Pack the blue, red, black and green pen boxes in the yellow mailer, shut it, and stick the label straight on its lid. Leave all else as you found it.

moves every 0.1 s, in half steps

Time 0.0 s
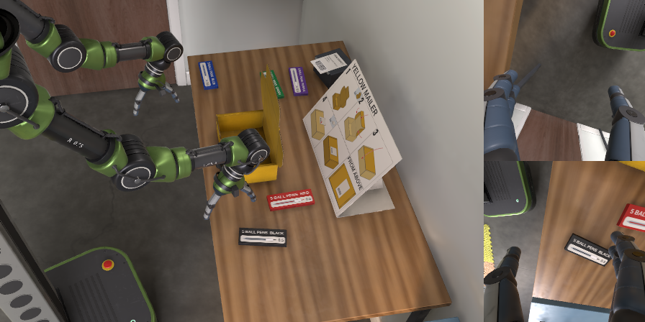C551 R491830473500600500588500548126t500425646i512574647m488574647e435743444 L427836580500600500412500452126t500575645i512426647m488426647e377744544

R497498499 L497498499t500499500i500501500m500501500
R497500499500502500500 L495500499
R497502499502506499500t500501500i500499500m500499500 L488502500502500499500
R496508498501512497500t500504501i500497501m500497501 L477508505t500496501i500503501m500503501
R495514499501520497500t500514505i500489504m500489504 L465512507502500496500t500488504i500509503m500509503
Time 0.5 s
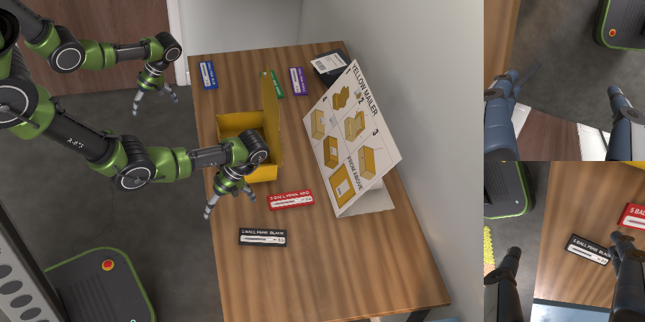C551 R491830473500600500589500546126t500426646i512573647m488573647e435743443 L426836580500600500412500452126t500574646i512427647m488427647e375745543

R492518498502528496500t500503500i500499500m500499500 L452516510503500493500t500497501i500502501m500502501
R492522498502532496500t500509503i500493502m500493502 L441520510503502493500t500489503i500509502m500509502
R491522496502536496500t500496497i500502498m500502498 L436520511503502493500t500502497i500500498m500500498
R489520497502536496500t500499498i500500498m500500498 L434518510504500495500t500501497i500500498m500500498
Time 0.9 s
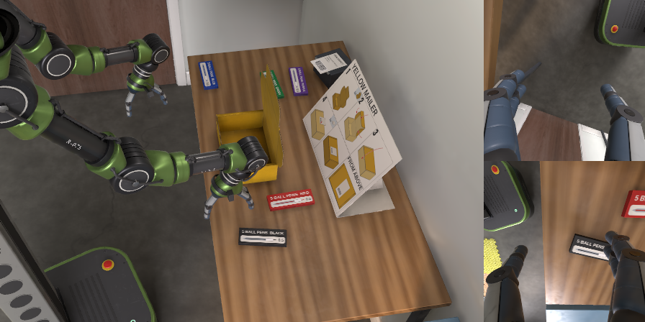C551 R490834473503600501596497529114t500435648i512566649m488566649e434744442 L416840582504600502412504452111t500564648i512435649m488435649e367749540

R489516497502536496500i500501498m500501498 L434514510t500503497i500499498m500499498
R488514496502536496500t500501499i500498499m500498499 L432512511503500498500t500498499i500502499m500502499
R487512494502538499500t500503499i500497499m500497499 L431508509t500495500i500504500m500504500
R484508493502538499500t500504500i500495500m500495500 L431506509502500499500t500495500i500504500m500504500
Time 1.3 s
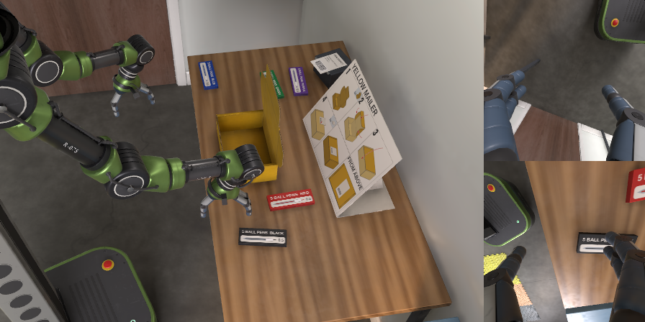C551 R488837473504600501599496510115t500433646i512566647m488566647e431745440 L406842584506600503412506452113t500565646i512435647m488435647e359751536

R484506493503536501500t500504500i500496500m500496500 L430504508t500495500i500504500m500504500
R481504493501536502500t500504500i500495500m500495500 L430502508t500495500i500504500m500504500
R484502493501536502500t500504500i500496500m500496500 L430500505t500495500i500504500m500504500
R481502493501536502500t500504500i500496500m500496500 L431498506500498500500t500495500i500504500m500504500
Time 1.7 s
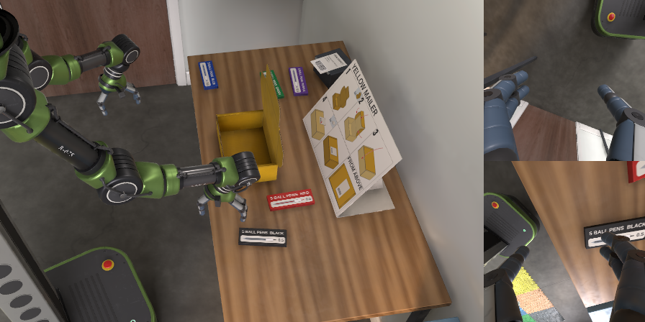C551 R486838471504600500599496485103t500439646i512560647m488560647e428747437 L393843586506600503412507452100t500558646i512441647m488441647e352753532

R483500492501534502500t500504500i500495500m500495500 L430498505499498503500t500495500i500505500m500505500
R483500492501534502500t500505500i500495500m500495500 L430496505499498503500t500495500i500505500m500505500
R483500492501534502500i500495500m500495500 L430496505499498503500t500495500i500505500m500505500
R481502493503536501500t500505500i500495500m500495500 L430496505499498503500t500496500i500505500m500505500
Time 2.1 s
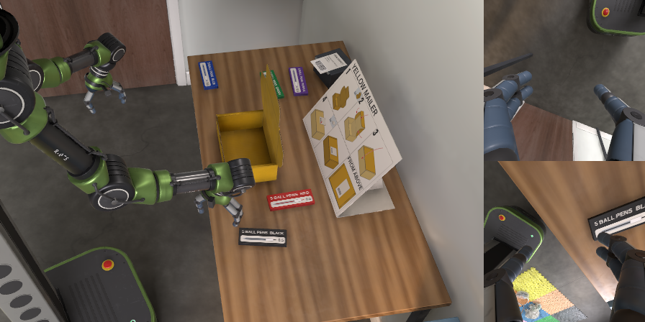C551 R483838470503600500594497465093t500444646i512554647m488554647e423749434 L381842587505600503413506451089t500552646i512446647m488446647e347754528

R481502493503536501500i500495500m500495500 L430496505t500495500i500505500m500505500
R482502494501536502500t500505500i500495500m500495500 L430496505499498503500t500496500i500505500m500505500
R484502493501536502500i500495500m500495500 L430494505499498503500t500496500i500505500m500505500
R483502492501536502500t500504500i500495500m500495500 L430494505t500497500i500505500m500505500
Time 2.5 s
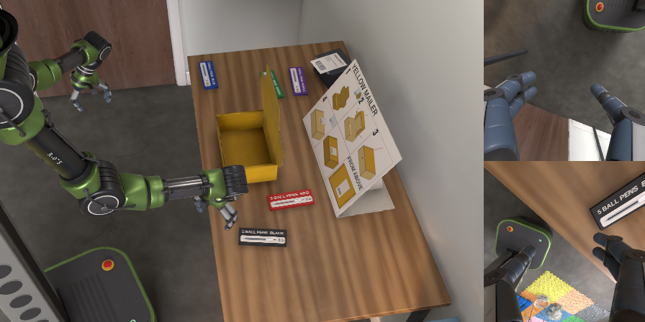C551 R480839469502600500584498445082t500449646i512549647m488549647e418751431 L369842588504600502413505450078t500547646i512452647m488452647e344755524

R483502492501536502500t500504500i500495500m500495500 L432494504498498504500t500495500
R483500492501536502500t500504500 L432494504499498505500t500484499i500511500m500511500
R483500492500536500500t500503500i500497500m500497500 L431494502t500494500i500505500m500505500
R481502493500536500500t500512499i500491500m500491500 L429494503499498505500t500504500i500499500m500499500
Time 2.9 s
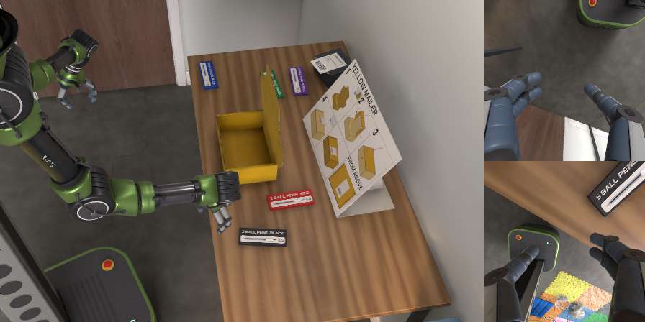C551 R477839468501600500570499428074t500453646i512544647m488544647e413753429 L357841589502600501414503449059t500536645i512460647m488460647e342755521

R483502492501534502500t500500499i500499500m500499500 L434492503i500496500m500496500
R484500493503530501500t500499500i500502500m500502500 L439494504499498503500
R487500494501526502500 L450494502499498503500
R491500496500518500500 L463496501
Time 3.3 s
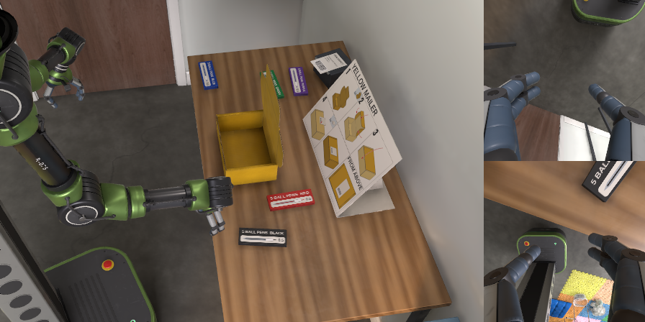C551 R475839467500600501555500416071t500455645i512543647m488543647e407754426 L347840589501600500414501448071t500545645i512457647m488457647e341755520

R493500497500512500500 L478498499
L490498499
hold
hold
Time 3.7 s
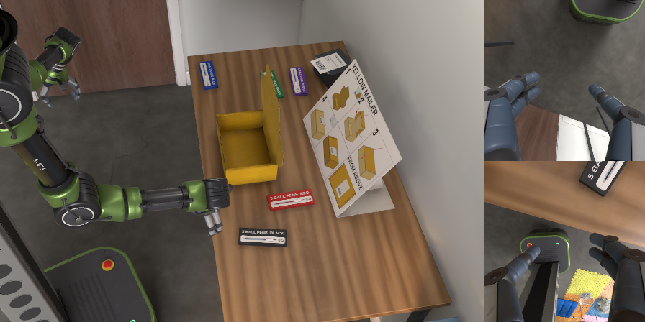C551 R474840467500600500551500414072t500455646i512544647m488544647e406754426 L344840590500600500414500448071t500545645i512457647m488457647e341755519

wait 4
R498498497
L496498498
hold
hold
L499500498
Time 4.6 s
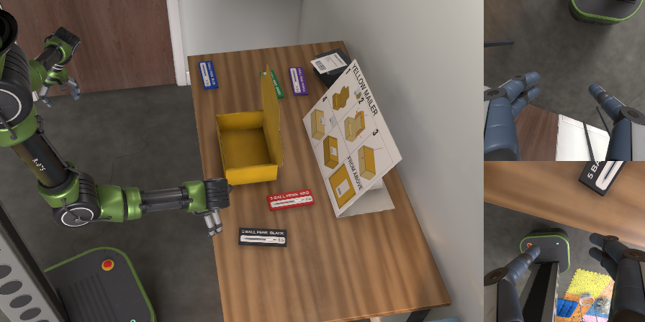C551 R474839466500600500551500414072t500455646i512544647m488544647e406754426 L344839589500600500414500448071t500545645i512457647m488457647e341755519

hold
hold
B505501498
B512503494
B520506490
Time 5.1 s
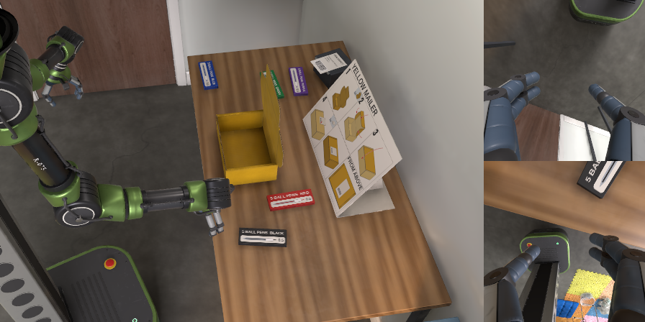C551 R476839467501600501550500413072t500455646i512544647m488544647e407754427 L348839591500600500414501449071t500545645i512457647m488457647e343755521

B527508486
B534510482
B541511479
B546512477
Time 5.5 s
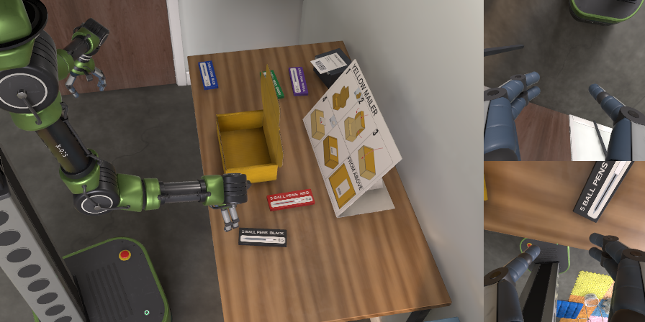C551 R489839472500600500544500410072t500455646i512544647m488544647e416754435 L368840603500600500411500454071t500545645i512457647m488457647e357755532

B551513475
B554514472
B557515471
R500500500 B558515470
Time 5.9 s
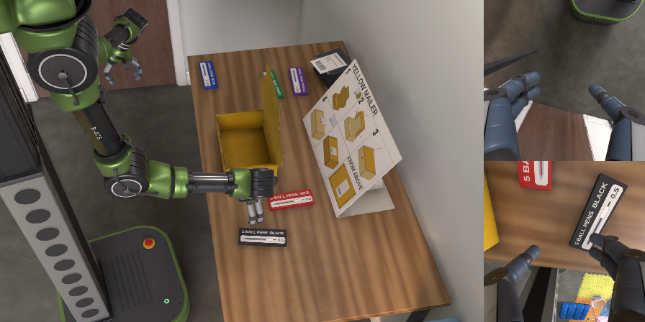C551 R508839477500600500537500407072t500455646i512544647m488544647e432754446 L399839618500600500407500462071t500545645i512457647m488457647e381755547

B558515470
B558515471
B556515472
B553514473
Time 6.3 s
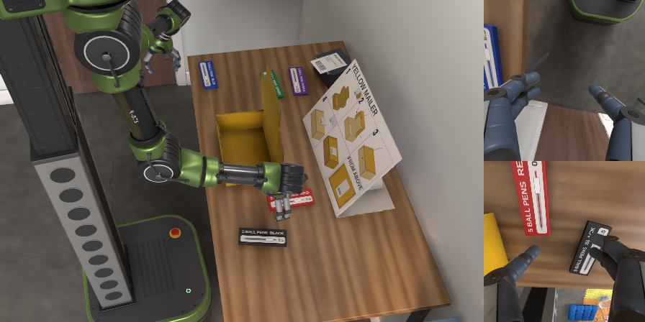C551 R526839480500600500529500404072t500455646i512544647m488544647e450754456 L428840630500600500405500469071t500545645i512457647m488457647e408755562

B549513474
B545512477
B539511480
B533509483
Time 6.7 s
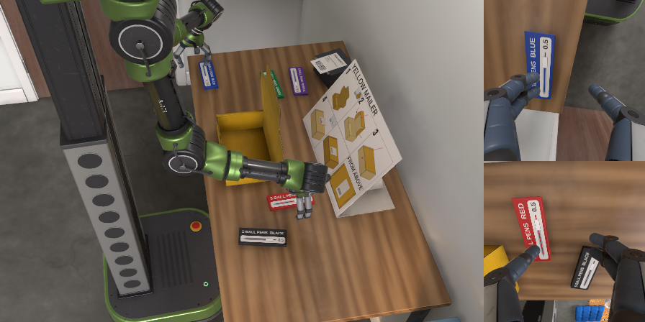C551 R542840482500600500522500402072t500455646i512544647m488544647e464754463 L455840638500600500403500476071t500545645i512457647m488457647e431755572

B525507487
B518505491
B510503495
hold
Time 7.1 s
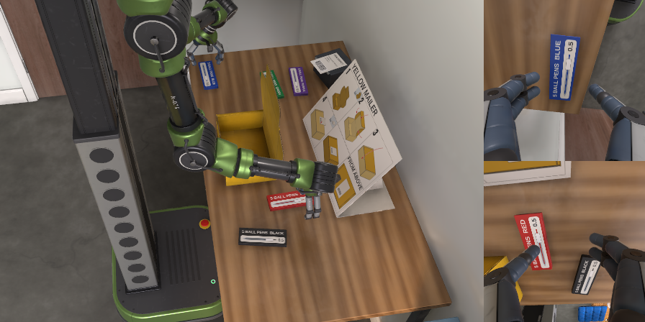C551 R549840482500600500519500402072t500455646i512544647m488544647e470754466 L467840641500600500402500479071t500545645i512457647m488457647e440755575

hold
hold
hold
hold
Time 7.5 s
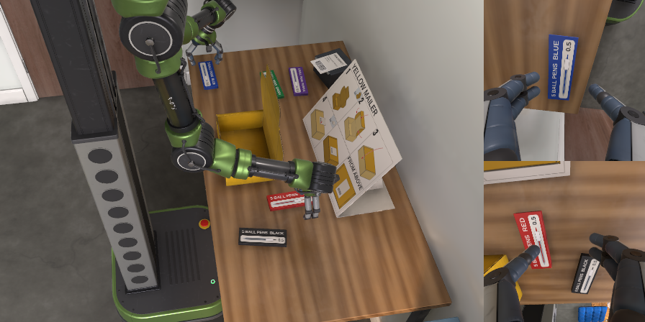C551 R548839482501600500519500402072t500455646i512544647m488544647e470754466 L466839640500600500402500479071t500545645i512457647m488457647e440755575

L503506501
L501512502t500499500
L501522502
L502532503i500501500m500501500
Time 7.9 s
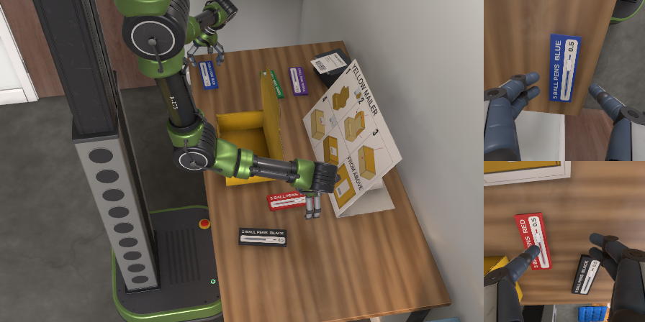C551 R549839482500600500519500402072t500455646i512544647m488544647e471754466 L467842641500600500402500479071t500544645i512457647m488457647e441755576

L502544503
L506550506t500499500
L505552504t500495500i500503500m500503500
L502548503t500499500i500501500m500501500
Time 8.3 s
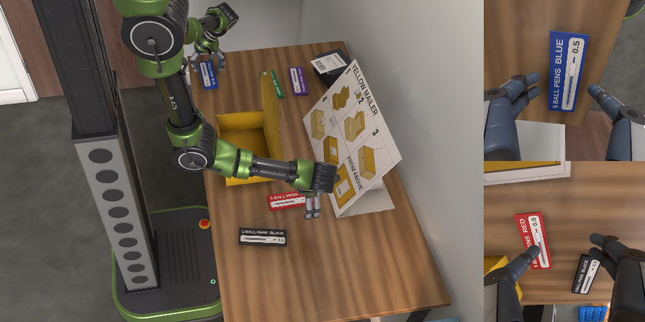C551 R549839482500600500519500402072t500455646i512544647m488544647e471754466 L468851642500600500402500479067t500542645i512458647m488458647e444755581

L500540500500502500500i500501500m500501500
L497532499t500496500i500504500m500504500
L497522499t500495500i500505500m500505500
L497516499t500495500i500505500m500505500
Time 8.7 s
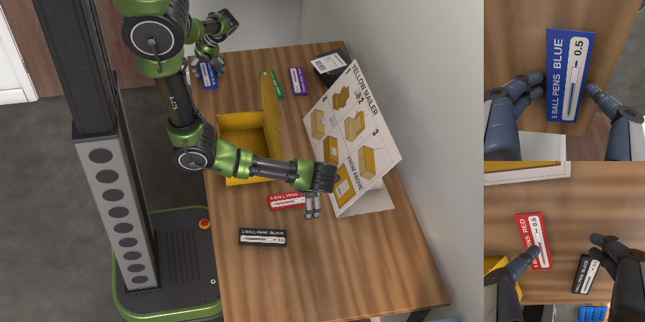C551 R549839482500600500519500402072t500455646i512544647m488544647e471754466 L468857642500600500402500480060t500538646i512462647m488462647e446754584

Lt500495500i500505500m500505500
Lt500495500i500505500m500505500
Lt500495500i500505500m500505500
Lt500495500i500505500m500505500
Lt500495500i500505500m500505500
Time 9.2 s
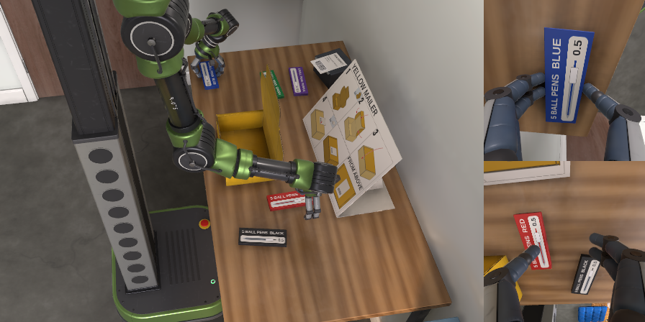C551 R549839482500600500519500402072t500455646i512544647m488544647e471754466 L468857642500600500402500480052t500535646i512465647m488465647e446754585

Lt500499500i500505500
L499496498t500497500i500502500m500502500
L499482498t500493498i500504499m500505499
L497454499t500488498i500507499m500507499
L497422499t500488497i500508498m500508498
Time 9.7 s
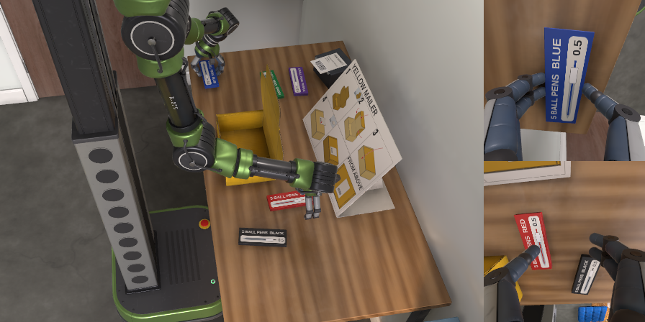C551 R549839482500600500519500402072t500455646i512544647m488544647e471754466 L468854642500600500402500480050t500533645i512466647m488466647e445754583

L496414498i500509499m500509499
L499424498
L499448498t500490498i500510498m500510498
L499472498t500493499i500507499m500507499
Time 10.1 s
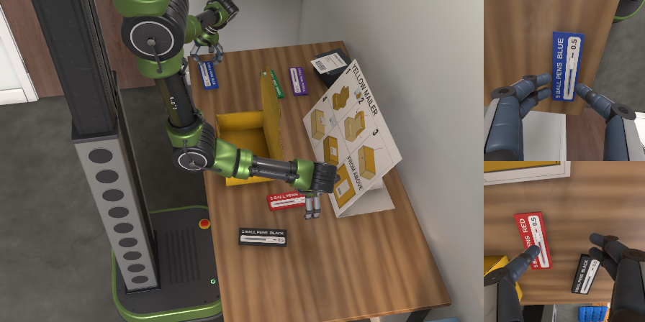C551 R549839482500600500519500402072t500455646i512544647m488544647e471754466 L468841642500600500402500480032t500523643i512474645m488474646e442755578

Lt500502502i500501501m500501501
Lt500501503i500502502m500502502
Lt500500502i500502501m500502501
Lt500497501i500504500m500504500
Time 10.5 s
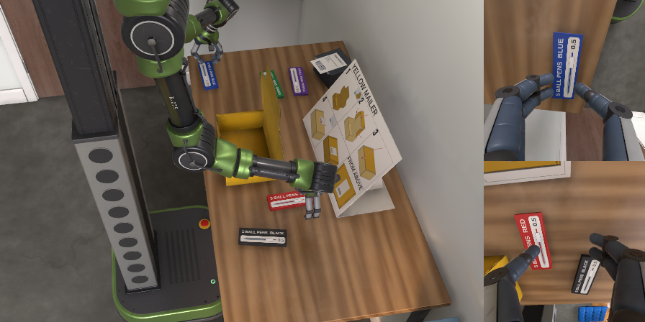C551 R549839482500600500519500402072t500455646i512544647m488544647e471754466 L468840642500600500402500480029t500523645i512477647m488477647e441755577

Lt500496500i500505500m500505500
Lt500496500i500505500m500505500
Lt500501500i500498500m500498500
Lt500512500i500488500m500488500
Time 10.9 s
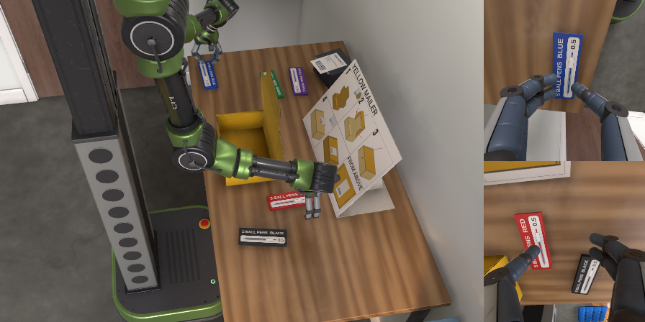C551 R549839482500600500519500402072t500455646i512544647m488544647e471754466 L468840642500600500402500480020t500519645i512482646m488482647e441755577

Lt500521500i500480500m500480500
Lt500523500i500478500m500478500
hold
hold
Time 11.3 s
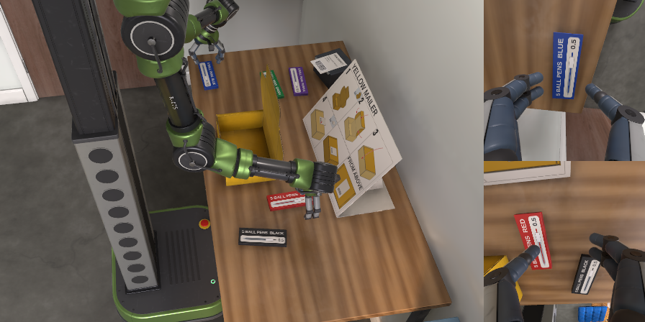C551 R549839482500600500519500402072t500455646i512544647m488544647e471754466 L468840642500600500402500480066t500542646i512459647m488460647e442755577

hold
hold
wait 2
L499504498
L499512498i500501500
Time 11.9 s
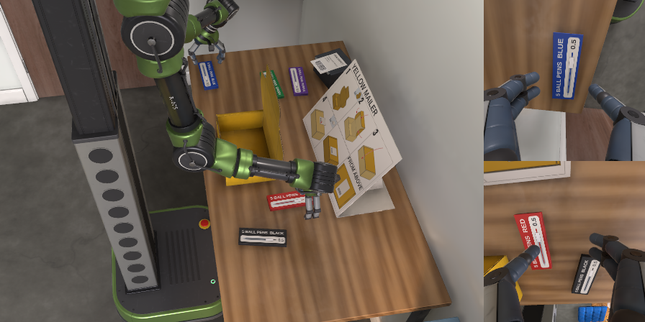C551 R549839482500600500519500402072t500455646i512544647m488544647e471754466 L468840642500600500402500480071t500545645i512456646m488457647e442755577

L497522499500498500500
L497534499t500499500m500501500
L497542499
L499550498500498500500
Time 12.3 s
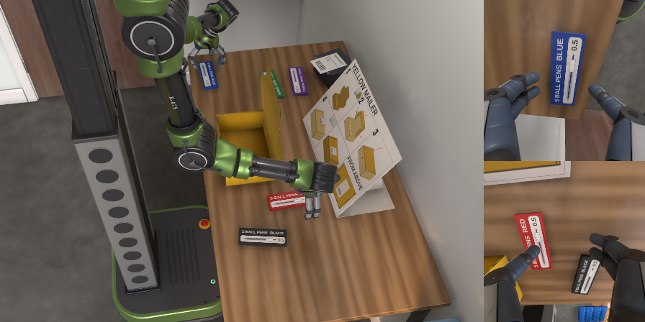C551 R549839482500600500519500402072t500455646i512544647m488544647e471754466 L468846642500600500402500479070t500544645i512457646m488457647e443755579

L499550498t500496500i500504500m500503500
L499548498t500499500i500501500m500501500
L496540498t500496500i500503500m500503500
L497532499t500496500i500504500m500504500
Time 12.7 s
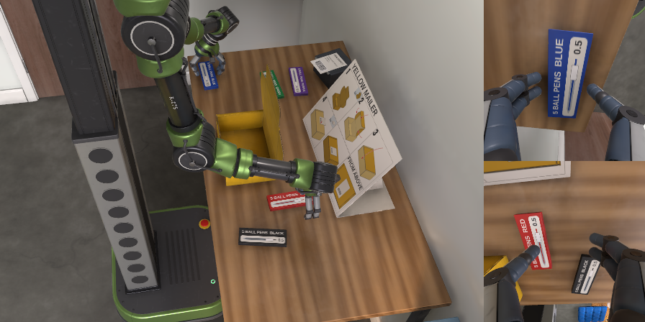C551 R549839482500600500519500402072t500455646i512544647m488544647e471754466 L468854642500600500402500479065t500541645i512459646m488459647e445754583

L497522499t500495500i500505500m500505500
L499516498t500495500i500505500m500505500
Lt500495500i500505500m500505500
Lt500495500i500505500m500505500
